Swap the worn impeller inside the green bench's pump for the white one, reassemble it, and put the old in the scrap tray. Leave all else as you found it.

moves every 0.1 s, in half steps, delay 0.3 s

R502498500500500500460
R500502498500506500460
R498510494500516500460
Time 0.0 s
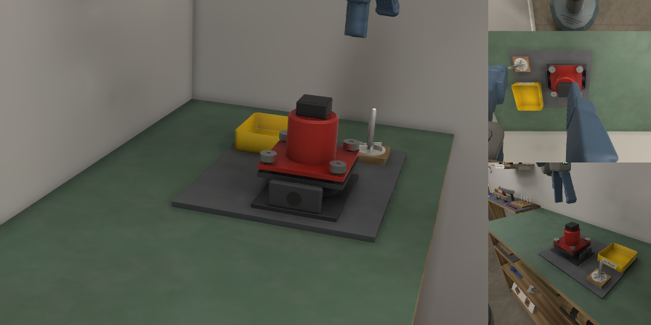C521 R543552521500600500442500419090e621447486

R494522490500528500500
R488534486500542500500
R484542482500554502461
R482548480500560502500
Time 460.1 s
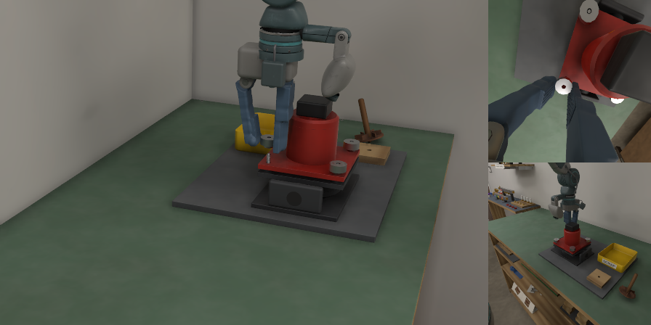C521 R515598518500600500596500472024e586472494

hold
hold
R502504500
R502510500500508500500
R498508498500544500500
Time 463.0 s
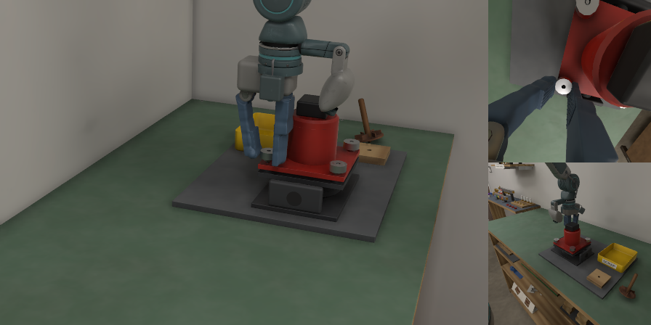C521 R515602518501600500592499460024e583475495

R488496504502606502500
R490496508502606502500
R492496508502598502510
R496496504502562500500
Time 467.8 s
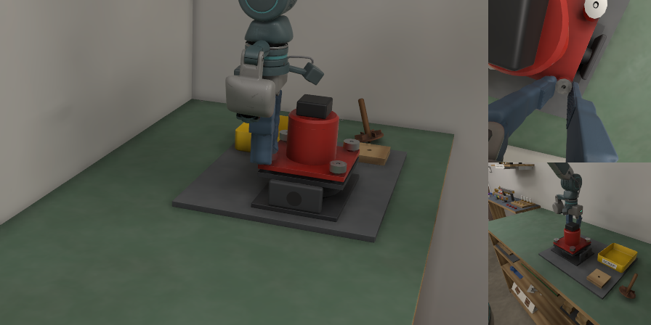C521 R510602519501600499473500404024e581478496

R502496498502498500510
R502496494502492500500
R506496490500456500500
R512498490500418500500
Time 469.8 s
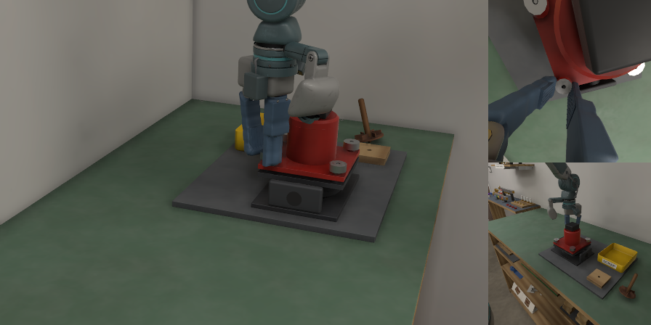C521 R513602518501600500555499416024e582476495

R496498504502562502500
R500498496502516502500
R506496492500460500500
R512496492500416500500
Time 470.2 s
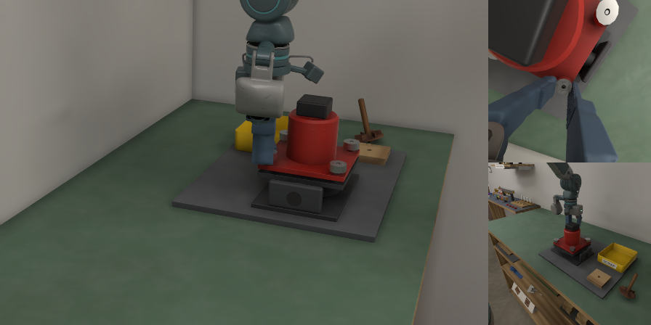C521 R510602519500600500481500402024e581478495

R516496494500396500500
R518498496500394500500
R518498500500394500500
R520498502500394500500
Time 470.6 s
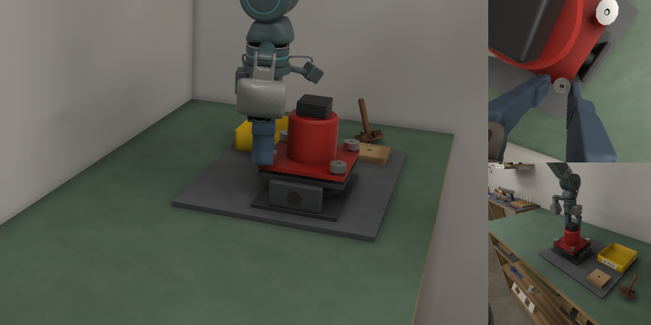C521 R511602517500600500502500400034e581477495

R518496506500394500500
R514496508500402500466
R508498506500438500500
R500498504500484500500
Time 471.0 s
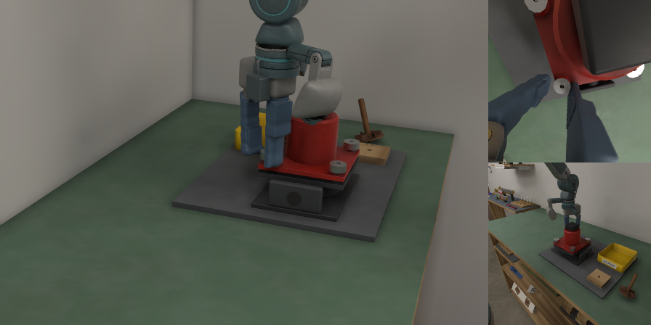C521 R514603517500600500572500431034e583475494

R496498498500540500500
R492498496500584500500
R490498498500604502500
R488498500500606502500
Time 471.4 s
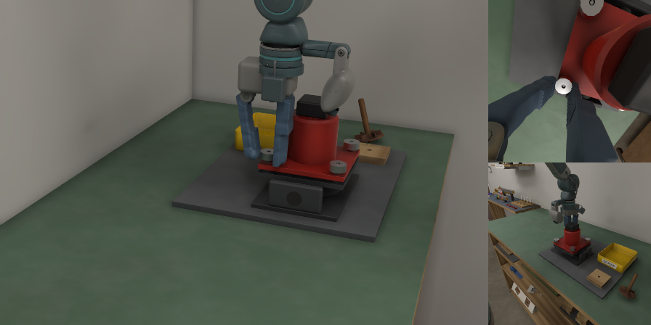C521 R515602518500600500595500470024e583475495

R490498502500606502500
R490498504502606502500
R492498508502606500500
R492498508502598500510
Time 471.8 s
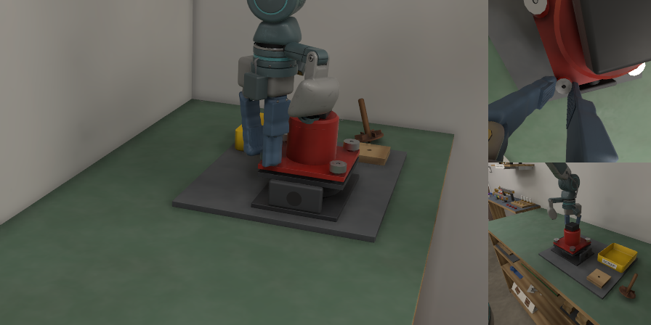C521 R513602517501600500555499416024e582476495

R496498504502562502500
R500496496502516502500
R506496492500460500500
R512496492500416500500
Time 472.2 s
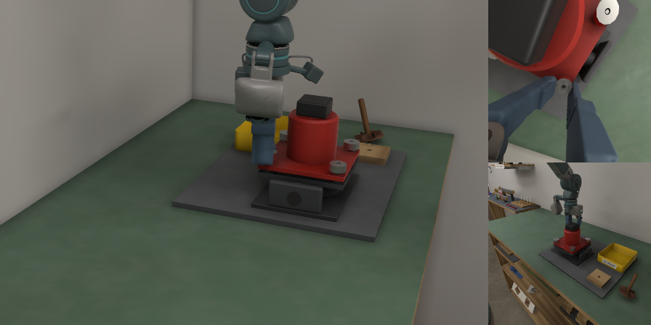C521 R510602519501600500481500402024e581478495

R516498494500396500500
R518498496500394500500
R518498498500394500500
R520496502500394500500
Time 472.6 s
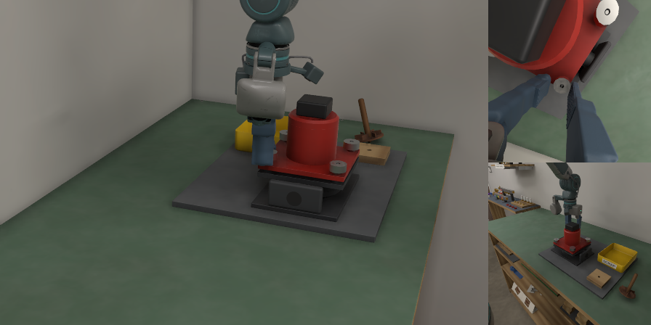C521 R511602517500600500502500400034e581477495

R518496506500394500500
R514496508500402500466
R508498506500438500500
R500498504500484500500
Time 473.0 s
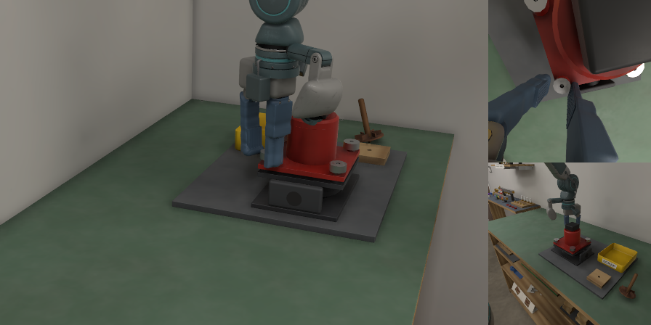C521 R514602517500600500572500431034e583475494

R494498500500540500500
R492498496500584500500
R490498498500604502500
R488498500500606502500
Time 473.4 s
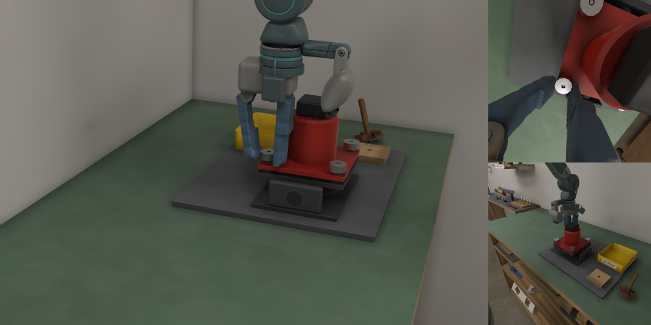C521 R515602518500600500595500470024e584475495

R490498502502606502500
R490498504502606502500
R492498508502606500500
R492498508502598500510
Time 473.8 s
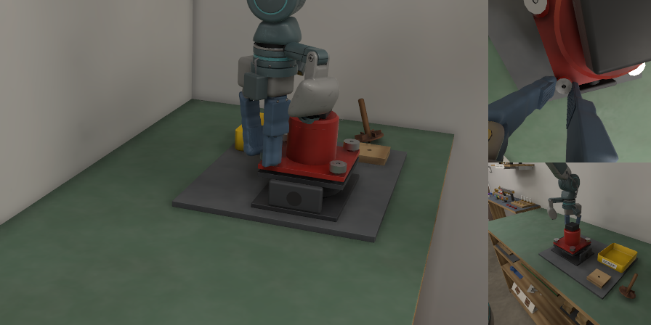C521 R513602517501600500555499416024e582476495

R496498504502562500500
R500498496502516502500
R506496492500460502500
R512496492500416500500
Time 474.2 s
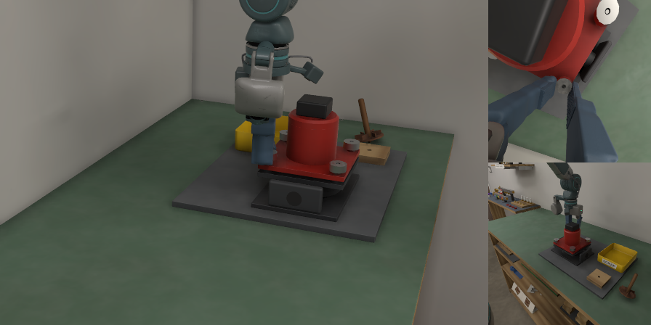C521 R510602519501600500481500402024e581478495

R516496494500396500500
R518498496500394500500
R520498500500394500500
R520498502500394500500
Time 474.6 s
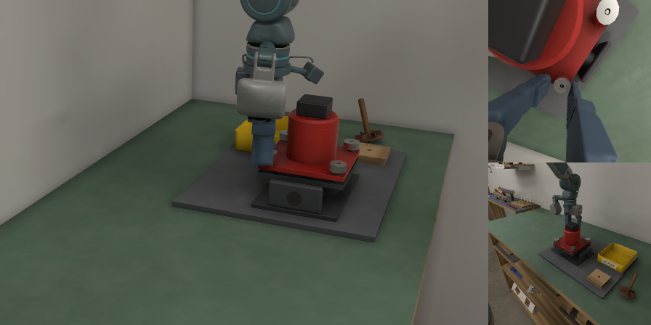C521 R511602517500600500502500400034e581477495

R516496506500394500500
R514496508500402500500
R512498504500438500500
hold
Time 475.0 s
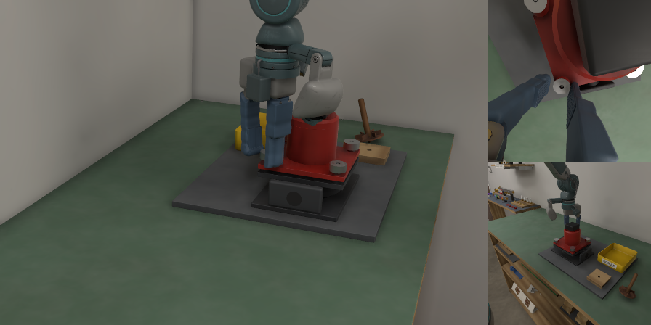C521 R514603517500600500572500431034e583475494

R502496500500496500500
hold
hold
R500498502500502500466
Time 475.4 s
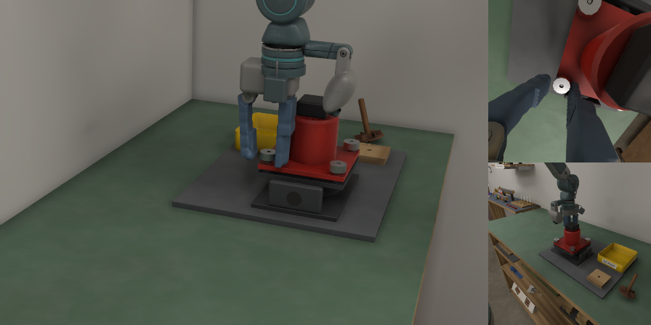C521 R516603518500600500596500471034e584474495

R498498502500508500500
R494498500500544500500
R490498496500584500500
R490498498500604502500
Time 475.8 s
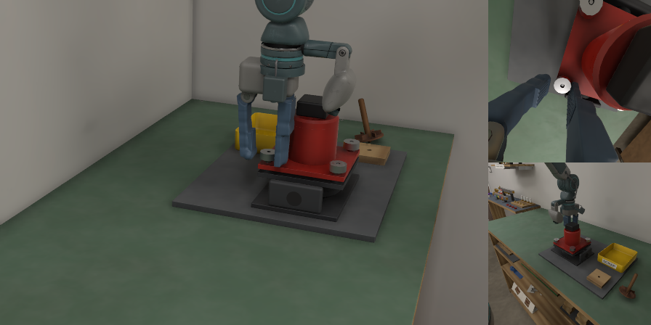C521 R515602518500600500596500472034e584475495

R488498500500606502500
R490498502502606502500
R490498504502606502500
R492498508502606502500
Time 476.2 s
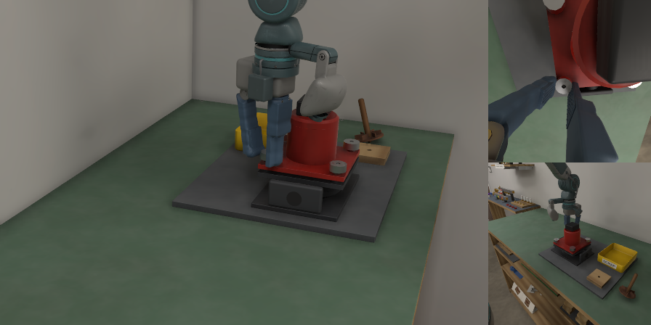C521 R513602517501600500570499428024e582476495

R494498508502598502510
R496498504502562500500
R500498498502516500500
R506496494500460502500
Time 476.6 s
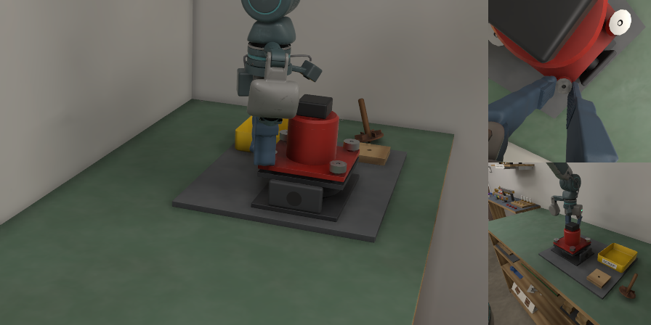C521 R510603518500600500498500400024e581478495

R512496490500416502500
R516496492500396502500
R518498496500394500500
R518498500500394500500
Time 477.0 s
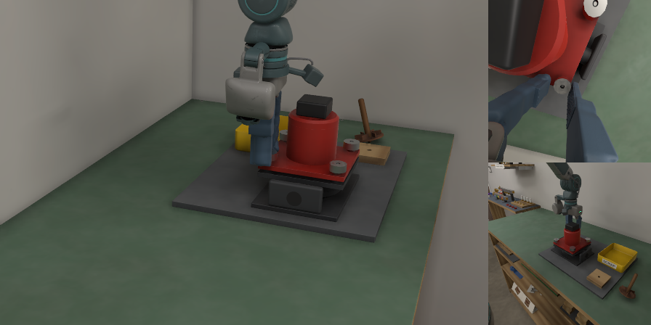C521 R510603518500600500483500401034e581478495

R518498502500394500500
R518496506500394500500
R516496508500400500466
R508498506500438500500
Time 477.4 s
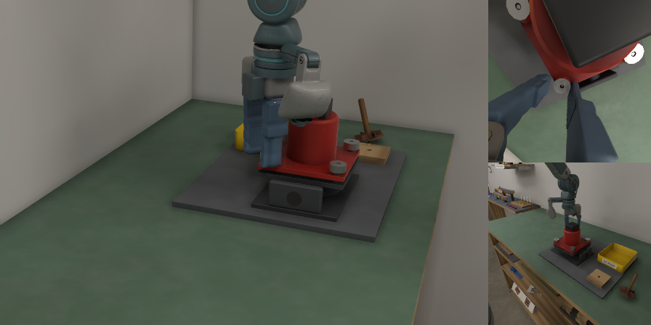C521 R513603517500600500557500418034e582476494

R498498504500484500500
R494498498500540500500
R490498496502584500500
R488498498502604500500
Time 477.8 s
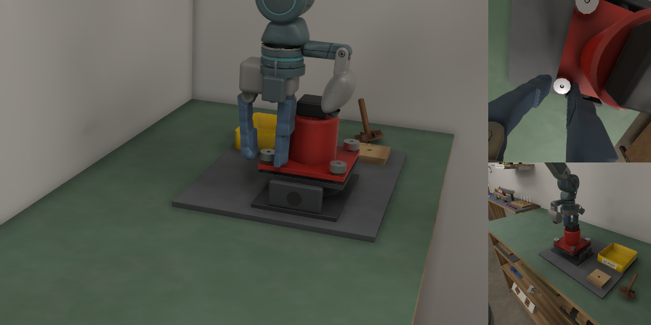C521 R515603518500600500595500470026e584475495

R488498500500608502500
R488498502500608502500
R488498506500608502500
R490498508502608502500
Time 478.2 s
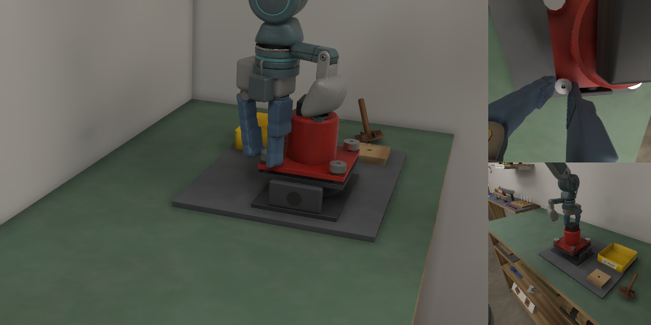C521 R513603517501600500570499429025e582476495

R492498508502600502510
R496498504502562502509
R500498498502514502500
R506496492500460500500
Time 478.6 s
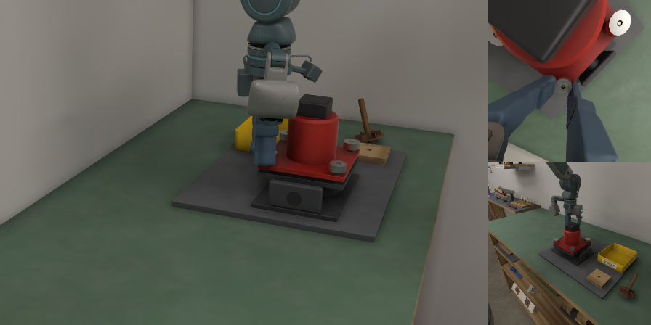C521 R511603518501600500499500400025e581478495

R512496490500416500500
R516496494500396500500
R518498496500394500500
R518498500500394500500
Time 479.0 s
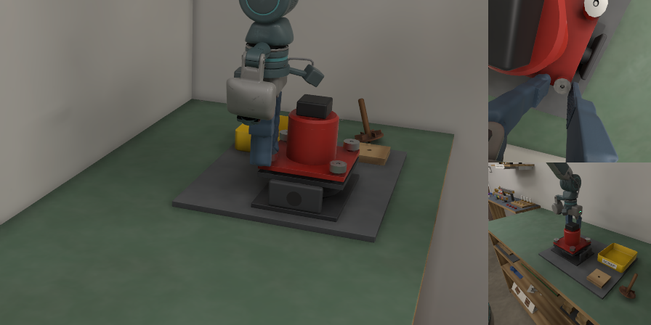C521 R510603518500600500483500401034e581478495

R518498502500394500500
R518496506500394500500
R516496508500402500466
R508496506500438500500
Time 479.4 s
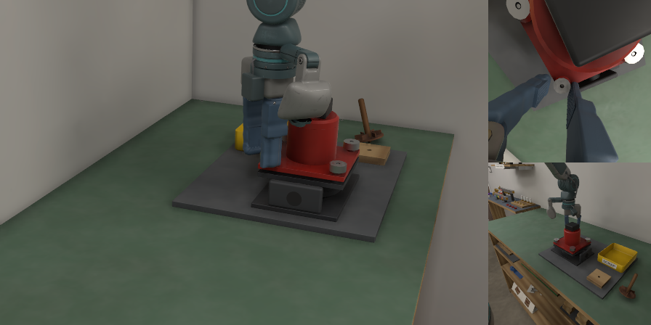C521 R513603517500600500557500418034e582476494

R500498504500484500500
R496498498500540500500
R490498496500584500500
R488498498500604502500
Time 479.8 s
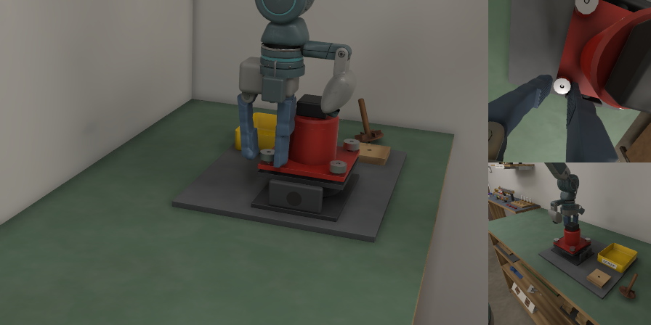C521 R515603518500600500595500470026e584475495

R488498500500606502500
R488498502500606502500
R488498506502606502500
R490498508502606502500
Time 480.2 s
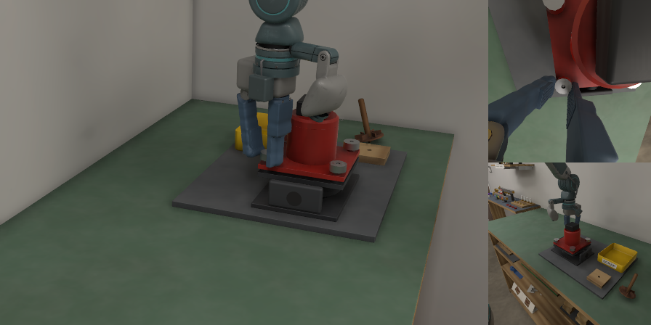C521 R513603517501600500570499428025e582476495

R492498508502598502510
R496498504502562502509
R500498498502516500500
R506498494502460500500
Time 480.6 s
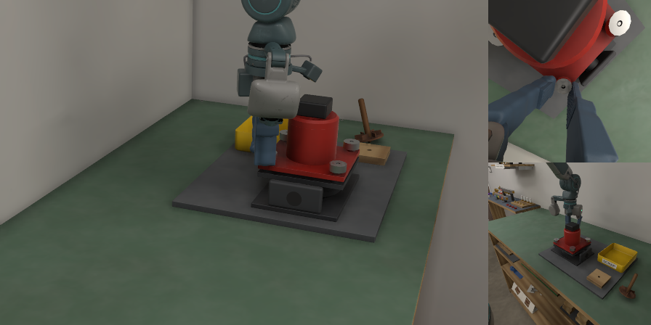C521 R511603518500600499499499400025e581478495

R512496492500416502500
R516496492500396502500
R518496496500394500500
R518498498500394500500
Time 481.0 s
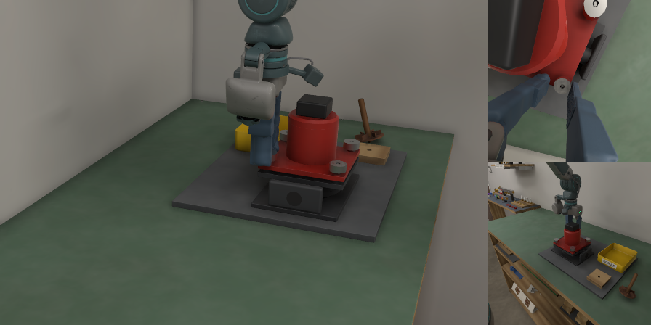C521 R510603518501600500484500401035e581478495

R518498502500394500500
R518496506500394500500
R516496508500402500466
R508498506500438500500
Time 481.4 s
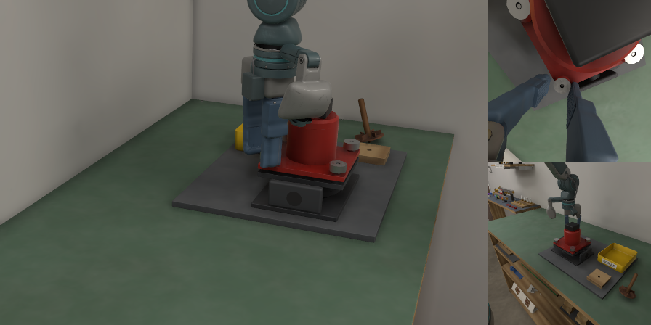C521 R513603517500600500557500418034e582476494

R502498502500484498500
R496498498500540500500
R490498496500584500500
R488498498500604500500
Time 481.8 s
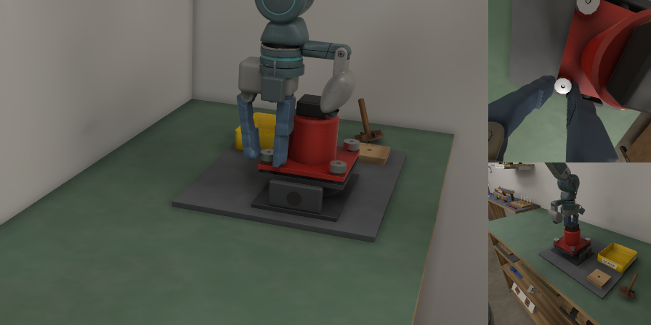C521 R515603518500600500595500470026e584475495

R488498500500606502500
R488498502500606502500
R488498506502606502500
R490498508502608502500
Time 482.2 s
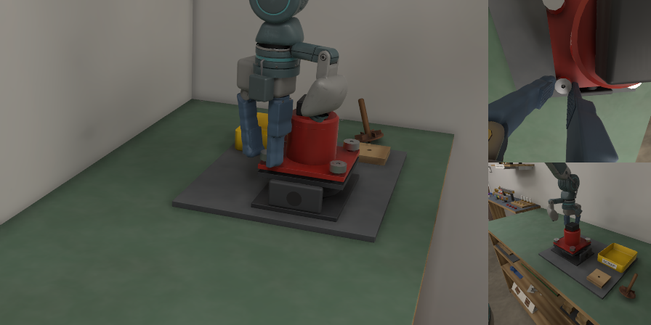C521 R513603517501600500570499429025e582476495

R492498510502600502500
R496498508502562502500
R500498504502522500500
hold
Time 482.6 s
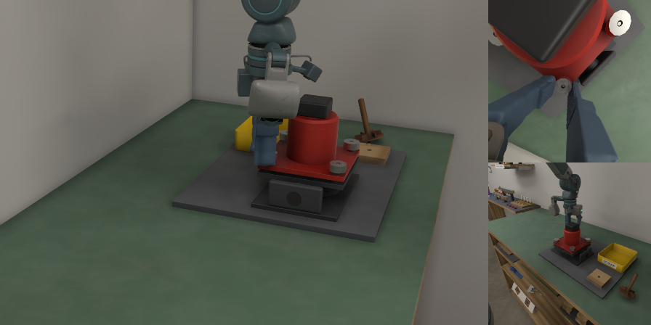C521 R511603518500600500499500400025e581478495

hold
R502498498502500500510
R502498496502492500509
R506498492502456500500
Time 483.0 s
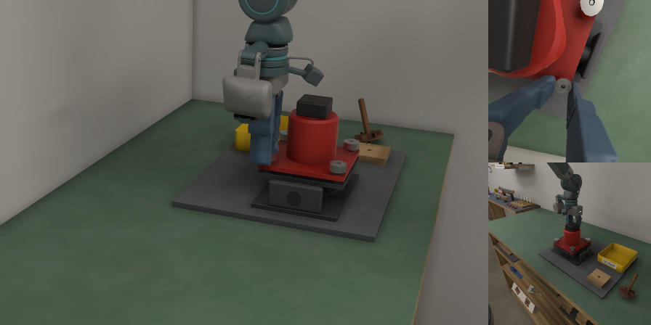C521 R510603519500600500471500404025e581478495

R512498492500418502500
R518496494500398502500
R520496496500394500500
R518498498500394500500
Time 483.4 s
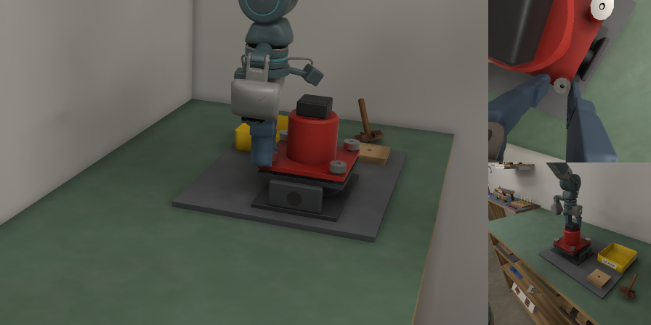C521 R510603518500600500492500400034e581478495

R518498502500394500500
R518496506500394500500
R516496508500400500465
R508498506500438500500
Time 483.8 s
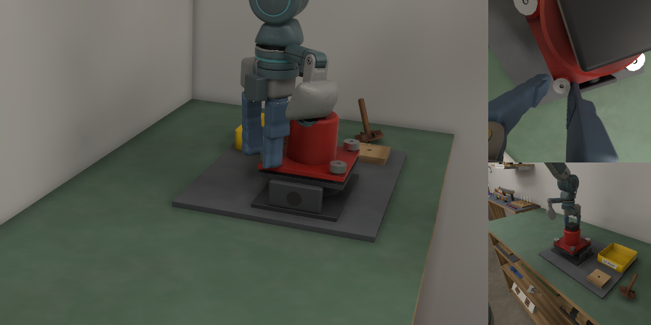C521 R513603517500600500565500424034e583476494

R498498504500484500500
R496498498500540498500
R490498496502584500500
R488498498502604500500
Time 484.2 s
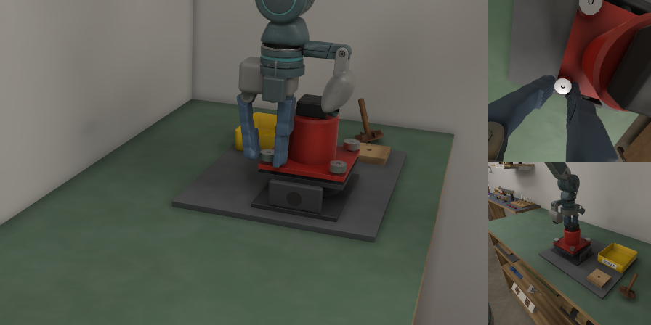C521 R515603518500600500596500471026e584475495

R488498500500608502500
R488498502500608502500
R488498506500606502500
R490498508500606502500
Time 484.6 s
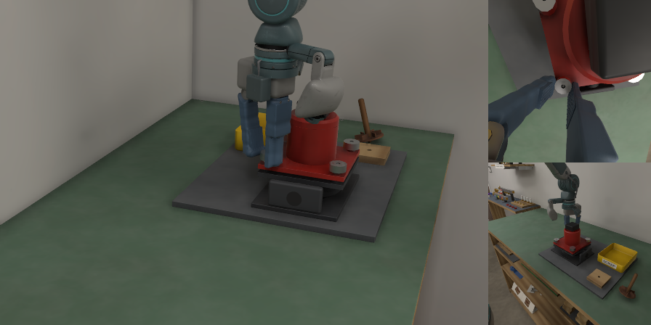C521 R513603517501600500563500422025e582476495

R492498510500600502510
R496498504502562502509
R500498498502516502500
R506498494500460502500
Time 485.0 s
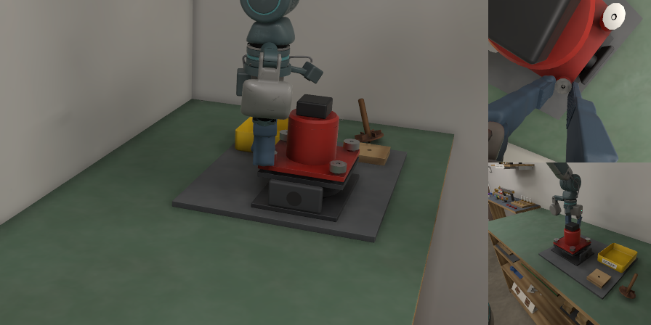C521 R510603518501600500490500401025e581478495

R512496492500416500500
R516496492500398500500
R518498494500394500500
R518498500500394500500
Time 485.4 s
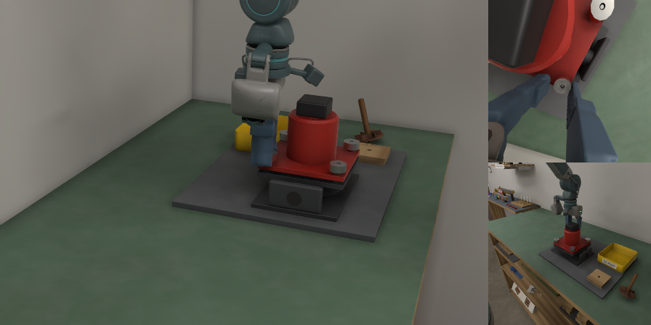C521 R510603518500600500492500400034e581478495

R518498504500394500500
R518496506500394500500
R516496506500400500466
R508496506500438500500
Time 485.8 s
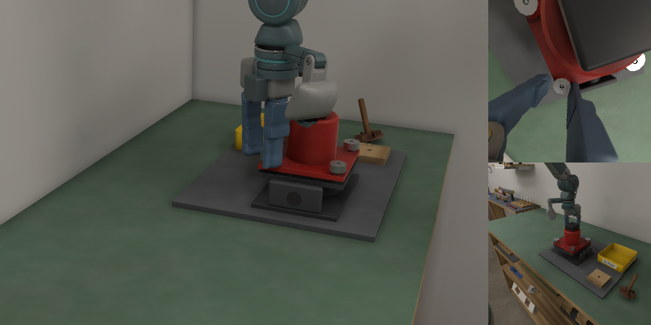C521 R513603517500600500565500424034e582476494

R498498504500484500500
R496498500500540500500
R490498496500584500500
R488498498500604500500
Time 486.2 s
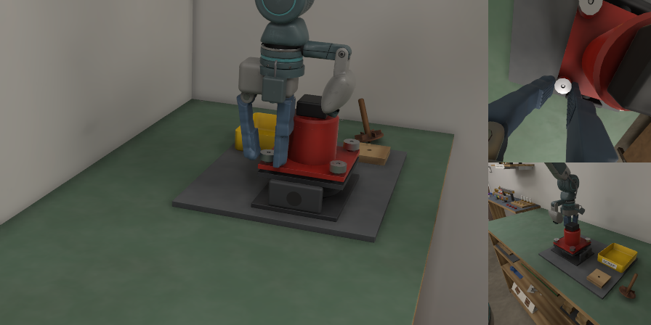C521 R515603518500600500596500471026e584475495

R488498500500608502500
R488498502500608502500
R488498506500608502500
R490498508500608502500
